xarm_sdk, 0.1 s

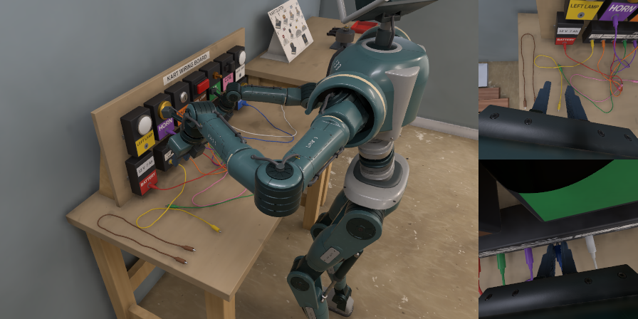R 645 -109 71, 49 1 -87, 2 -100 -1, 12. L 443 366 274, 48 -12 -87, -25 -97 0, 28. Base. Camera -104 1018 882, 39 -71 -59, -88 -48 -1
right.set_servo_cartesian([644.8, -108.5, 70.6, -179.5, -29.4, 0.6])
right.set_gripper_position(91)
left.set_servo_cartesian([443.0, 366.5, 273.9, -179.9, -29.7, -14.7])
left.set_gripper_position(214)
base.move(0.0, 0.0, 0.0)

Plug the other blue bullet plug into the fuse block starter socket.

right.set_servo_cartesian([644.5, -109.5, 70.6, -179.4, -29.4, 0.6])
right.set_gripper_position(207)
left.set_servo_cartesian([443.6, 366.6, 273.5, -179.9, -29.6, -14.7])
base.move(0.3, 0.1, 0.0)
